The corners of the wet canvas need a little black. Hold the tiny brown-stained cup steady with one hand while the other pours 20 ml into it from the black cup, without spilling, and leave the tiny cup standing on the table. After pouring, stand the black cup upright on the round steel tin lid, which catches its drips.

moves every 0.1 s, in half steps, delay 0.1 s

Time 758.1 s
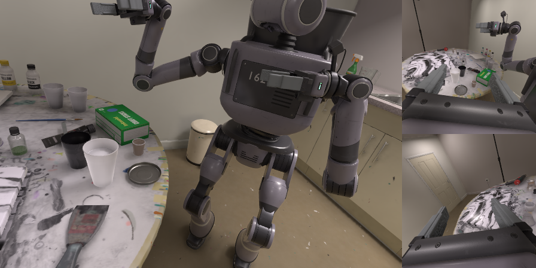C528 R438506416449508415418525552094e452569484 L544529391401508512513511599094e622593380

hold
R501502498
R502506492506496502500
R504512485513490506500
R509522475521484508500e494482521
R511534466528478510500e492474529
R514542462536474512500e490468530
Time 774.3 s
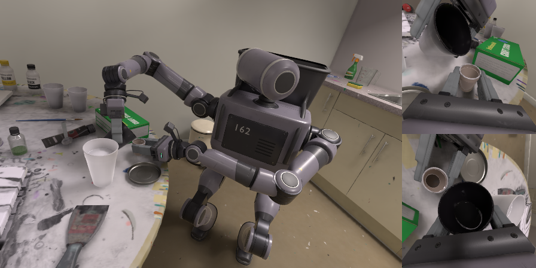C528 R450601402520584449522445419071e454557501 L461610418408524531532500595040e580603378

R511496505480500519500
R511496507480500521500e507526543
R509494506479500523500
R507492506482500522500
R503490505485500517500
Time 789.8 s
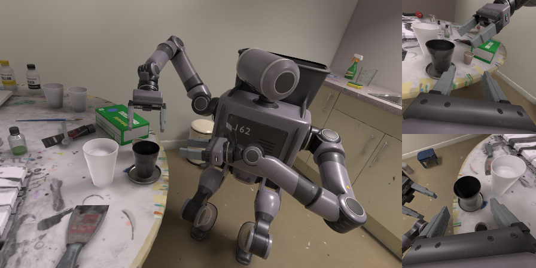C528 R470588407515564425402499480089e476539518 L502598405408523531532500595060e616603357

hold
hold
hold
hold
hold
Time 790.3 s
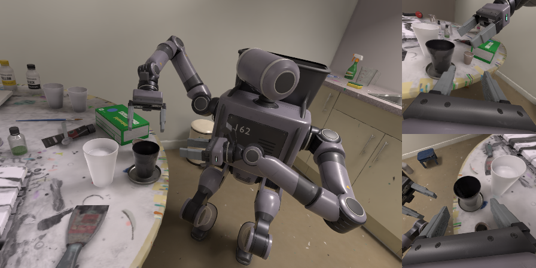C528 R470588407515564425402499480089e476539518 L502598405408523531532500595060e616603357

hold
hold
hold
hold
hold
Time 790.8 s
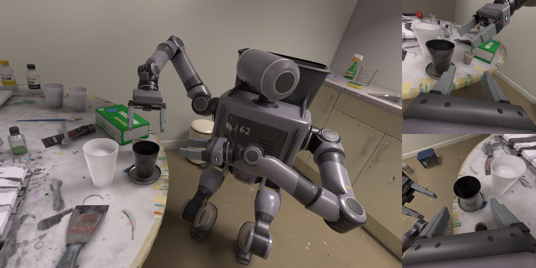C528 R470588407515564425402499480089e476539518 L502598405408523531532500595060e616603357

done
